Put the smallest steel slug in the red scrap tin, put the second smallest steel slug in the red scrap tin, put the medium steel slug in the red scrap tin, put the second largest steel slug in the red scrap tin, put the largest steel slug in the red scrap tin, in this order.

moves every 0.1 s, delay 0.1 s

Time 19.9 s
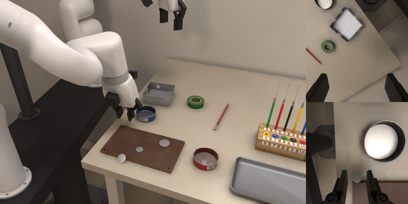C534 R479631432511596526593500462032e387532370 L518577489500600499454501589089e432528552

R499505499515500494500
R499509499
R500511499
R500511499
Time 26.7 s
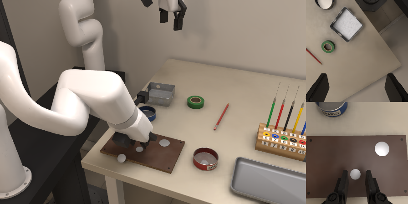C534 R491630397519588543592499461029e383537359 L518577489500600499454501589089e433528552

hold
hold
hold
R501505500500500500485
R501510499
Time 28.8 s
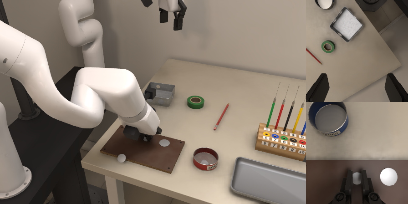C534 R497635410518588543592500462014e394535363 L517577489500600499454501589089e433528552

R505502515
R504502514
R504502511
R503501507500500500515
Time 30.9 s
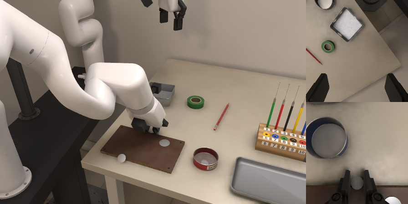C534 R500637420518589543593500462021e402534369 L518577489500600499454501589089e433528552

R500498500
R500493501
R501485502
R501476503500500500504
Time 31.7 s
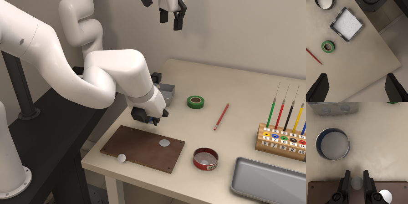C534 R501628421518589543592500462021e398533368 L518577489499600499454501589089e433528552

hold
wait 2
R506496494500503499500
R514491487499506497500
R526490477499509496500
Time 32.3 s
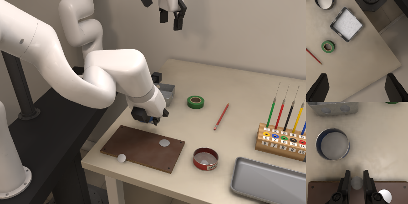C534 R501628421518589543592500461021e397533368 L518577489500600499454501589089e433528552

R533494470498510496500
R542498461498511495500
R548499455497512494500e524502507
R549502454497513494500
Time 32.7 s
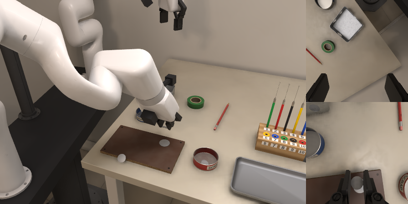C534 R513625410528588538586494450021e401532372 L517577489500600499454501589089e432528552

R546504457497513494500
R539506465497512494500
R532507472497511495500
R524508479498509496500
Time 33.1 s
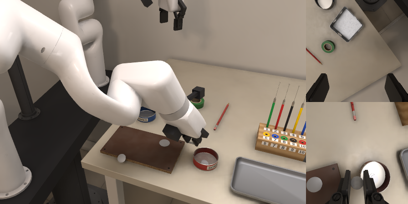C534 R531626394539587530577487437021e411535369 L518577489500600499454501589089e432528552

R516508486498507497500
R508506492499504498500
hold
R501501500
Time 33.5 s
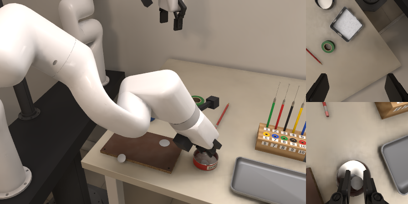C534 R538629387545586524570483430021e416538368 L518577489500600499455501589089e432528552

hold
R500501501
R500504500
R500510500
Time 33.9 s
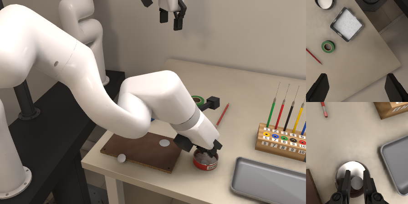C534 R539629387546586524569482430021e416538368 L518577489500600499454501589089e433528552

R500515501
R500513500
R500509500500500500510
R499504500500500500505
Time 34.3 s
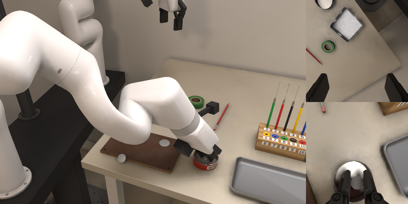C534 R539633387546586524569482430021e418539367 L518577489500600499454501589089e433528552

hold
R500500500
hold
hold
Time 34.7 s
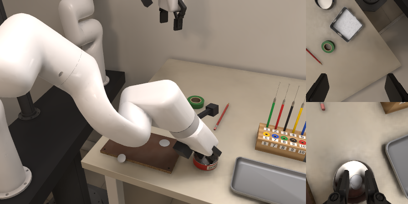C534 R538634387546586524569482430026e419540366 L518577489500600499454501589089e433528552

hold
hold
R498491500
R495482500499499501511
R485473499497498503500e479485517
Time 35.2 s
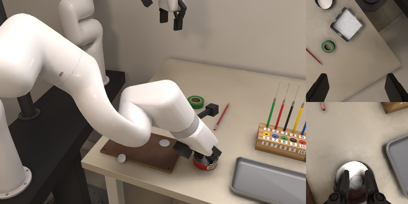C534 R538634387546586524569483430026e418539366 L518577489500600499454501589089e433528552

R475473500496496505500e473482525
R470479500496495506500e473483528
R470488500497495506500
R470493500497496506500
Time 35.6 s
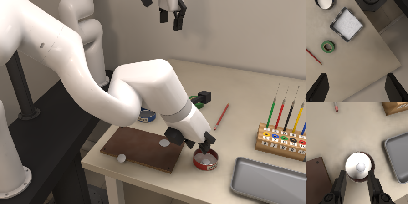C534 R531624387541589522573482434037e409533375 L517577489499600499454501589089e433528552

R470493499496497505500
R461500500495495507500e488495596
R449505502494493510500e486505601
R440503501494492510500
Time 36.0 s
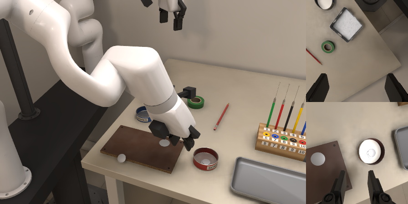C534 R518622387533593518577484439037e403529398 L517577489499600499455501589089e433528552

R438500499492492510500
R439508501492491512500
R445511499492491512500
R453514499493491512500
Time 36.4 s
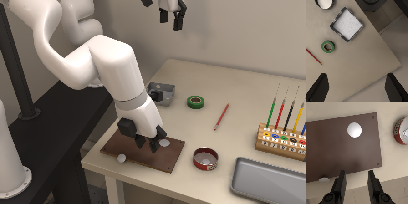C534 R495624387520597511585489449037e392535425 L517577489499600499454501589089e433528552

R460515500493492511500e486508515
R472514500494493510500
R481514500495494509500
R491510501496496506500
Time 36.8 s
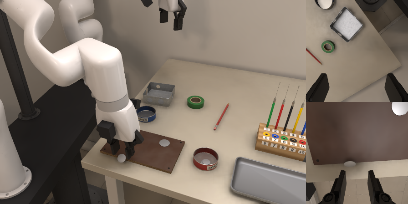C534 R480630386505600504591497458037e386538432 L517577489499600499454501589089e433528552

hold
hold
hold
R501500500500499500497
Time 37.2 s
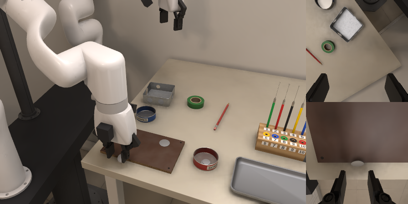C534 R477632387500600500592500462037e386539432 L518577489500600499454501589089e433528552

R501505500
R501511501
R500514501
R500512501
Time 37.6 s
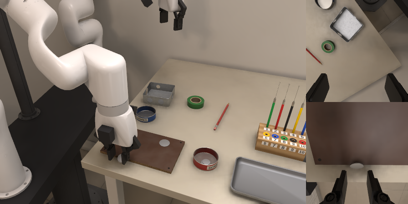C534 R478635387500600500593500462034e387538432 L518577489500600499454501589089e432528552

R501508501
R500506501500500500497
R501503501
R500502501
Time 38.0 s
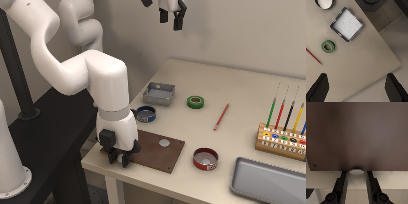C534 R478638387500600500593500462031e389538431 L518577489500600499454501589089e432528552

hold
R500500501
R500500501500500500487
hold
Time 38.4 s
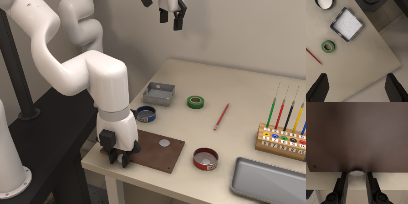C534 R478638387500600500593500462029e389538430 L518577489500600499454501589089e433528552

hold
hold
R500499500500500500493
R500495499500500500504
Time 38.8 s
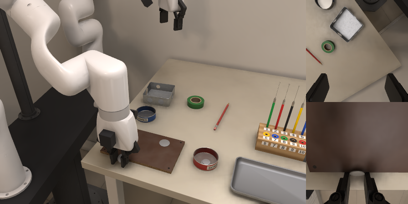C534 R478638387500600500593500462023e389538431 L518577489500600499454501589089e433528552

R499489498
R499480497
R499476498
R500481499
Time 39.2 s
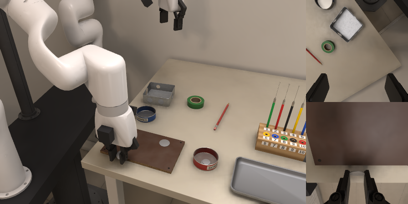C534 R477633387500600500593500462023e387538432 L518577489499600499454501589089e433528552

hold
hold
hold
hold
R510498500503502498500
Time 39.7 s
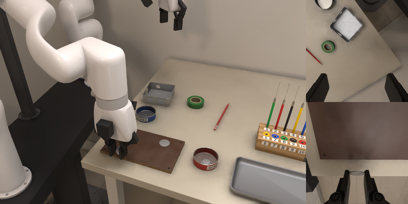C534 R477629386500600500593500462023e386539433 L518577489500600499454501589089e433528552

R520495500505504496500
R534493499508506495500
R543494500510507494500e526483463
R555495499511509493500e531481448
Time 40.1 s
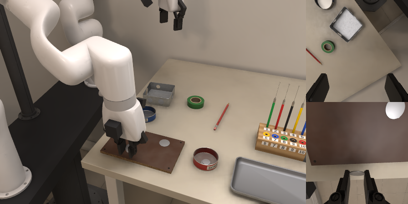C534 R486628386504600507590499457023e390537429 L517577489500600499454501589089e433528552

R559497499511509492500e531482435
R553498500510508493500
R545494500508506492500e510493412
R539494500507505493500e506502410
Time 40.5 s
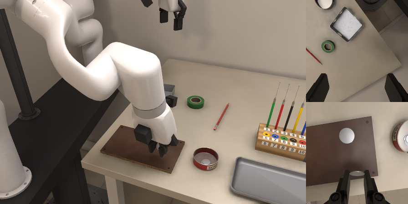C534 R507627386513597521585500447023e402530405 L518577489500600499454501589089e432528552

R541498500508506493500
R547505501510507494500
R550505501510508493500
R547506501510508492500
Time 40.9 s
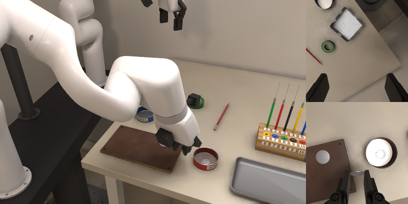C534 R523626386524592530580499440023e408533373 L517577489500600499454501589089e432528552

R536508501509507493500
R525510500507506494500
R516509500504504496500
R507506502502502498500
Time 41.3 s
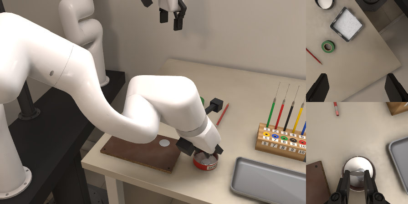C534 R537629387533586538575500433023e417541361 L518577489500600499454501589089e432528552

R503502501
hold
hold
R499505499e501500502
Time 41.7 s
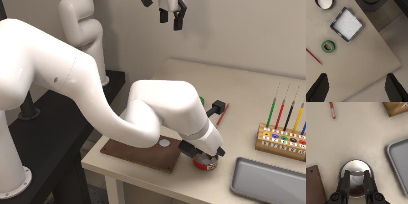C534 R538630387535586538574500432023e418543360 L518577489500600499454501589089e432528552

R499511499
R498513499
R499510499500500500510
R500505500500500499505
